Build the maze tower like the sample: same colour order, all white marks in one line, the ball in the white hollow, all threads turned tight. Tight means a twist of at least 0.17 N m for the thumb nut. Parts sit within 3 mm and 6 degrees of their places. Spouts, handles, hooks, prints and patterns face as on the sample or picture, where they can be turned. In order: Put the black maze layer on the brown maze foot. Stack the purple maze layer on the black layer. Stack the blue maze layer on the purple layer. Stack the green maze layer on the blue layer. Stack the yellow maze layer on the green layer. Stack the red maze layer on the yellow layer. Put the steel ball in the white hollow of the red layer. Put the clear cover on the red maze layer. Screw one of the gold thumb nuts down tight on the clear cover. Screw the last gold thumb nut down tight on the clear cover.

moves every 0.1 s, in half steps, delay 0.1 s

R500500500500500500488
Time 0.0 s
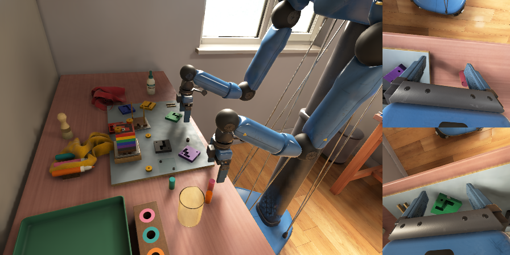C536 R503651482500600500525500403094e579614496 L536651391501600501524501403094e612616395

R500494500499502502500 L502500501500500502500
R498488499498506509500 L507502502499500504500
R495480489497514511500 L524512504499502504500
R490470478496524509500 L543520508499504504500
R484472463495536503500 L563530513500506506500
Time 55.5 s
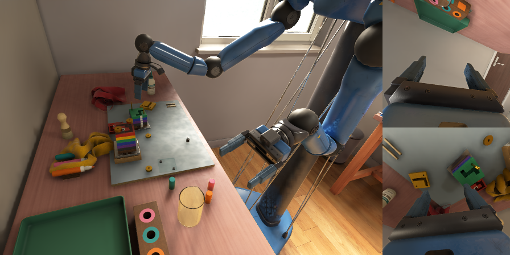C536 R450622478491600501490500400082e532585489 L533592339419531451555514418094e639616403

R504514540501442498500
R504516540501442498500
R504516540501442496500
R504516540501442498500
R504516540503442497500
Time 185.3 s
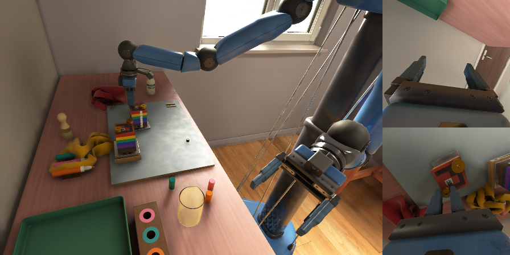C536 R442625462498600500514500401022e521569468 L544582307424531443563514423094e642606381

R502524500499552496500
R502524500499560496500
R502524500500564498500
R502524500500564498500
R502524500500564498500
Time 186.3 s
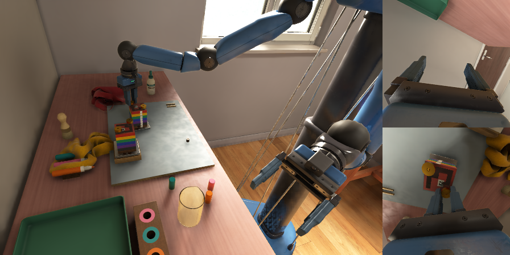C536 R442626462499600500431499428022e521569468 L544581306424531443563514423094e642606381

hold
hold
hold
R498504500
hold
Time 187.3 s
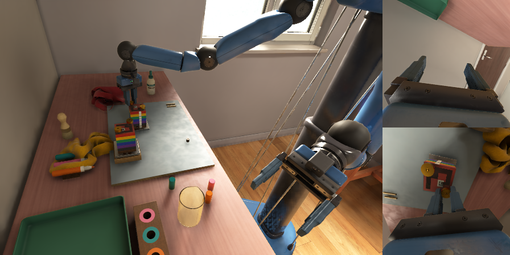C536 R441626461498600501424499435022e521569468 L545581306424531443563514423094e642606381

R499526502500522498500
hold
hold
hold
R499512504500502498519
R499502504
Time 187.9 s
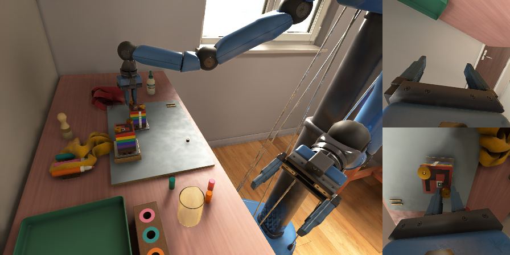C536 R441626461498600500417499445022e521569468 L544582306424531443563514423094e642606381

R499500502
hold
hold
hold
R502496500
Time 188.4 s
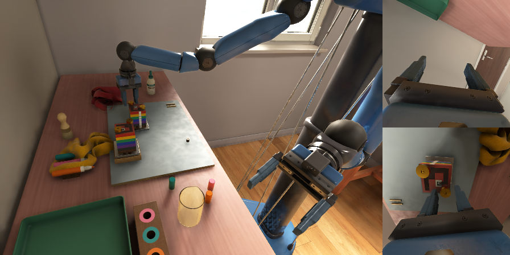C536 R441626462499600500416500445041e521569468 L543582307424531443563514423094e642606381

hold
hold
hold
hold
R502488500
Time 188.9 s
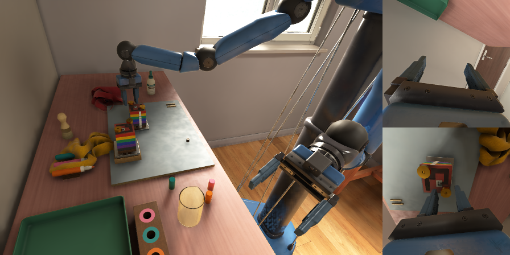C536 R441626462499600500416500445041e521569468 L543582307424531443563514423094e642606381

R504474499
R508456498500500506500
R516446496499500511540
R535456493499500513540
R560472491497500513540
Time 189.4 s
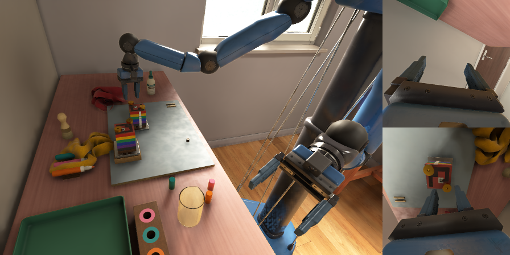C536 R443617461495600500416495445041e524573468 L543582306424531443563514423094e642606381

R580488488498500515540
R587496484498500515540
R587500484498500515534
R577500487497500513500
R555502490498500509500
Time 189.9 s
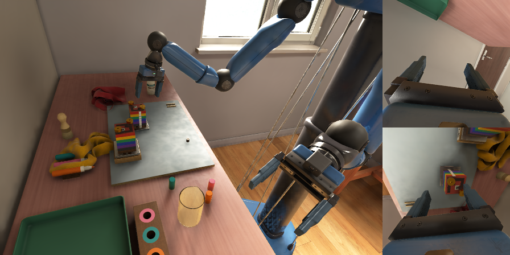C536 R463613458480598498418482445084e545592468 L543582307424531443563514423094e642606381

R532502494499500504500
R514502499
R502502500500500500500
hold
hold
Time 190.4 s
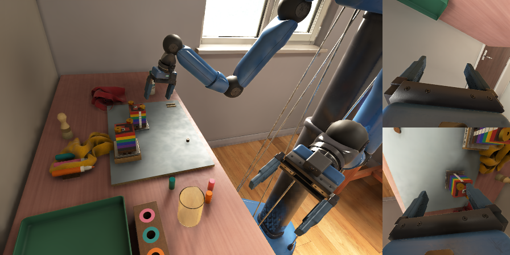C536 R471613456475597497419477446094e554597468 L543582307424531443563514423094e642606381

hold
hold
hold
hold
hold
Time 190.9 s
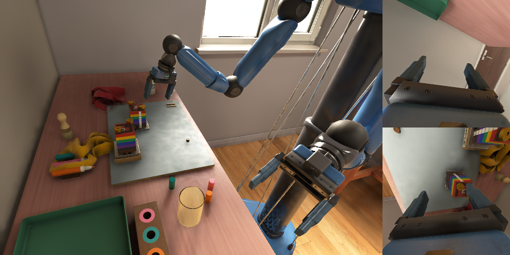C536 R471613456475597497419477446094e554597468 L544582307424531443563514423094e642606381

hold
hold
hold
hold
hold
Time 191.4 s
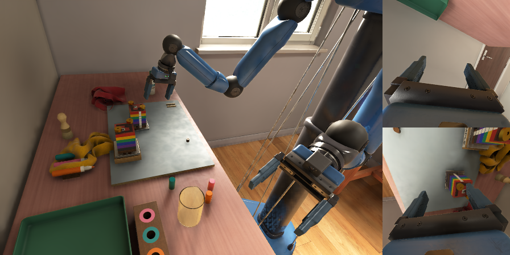C536 R471613456475597497419477446094e554597468 L543582307424531443563514423094e642606381

done
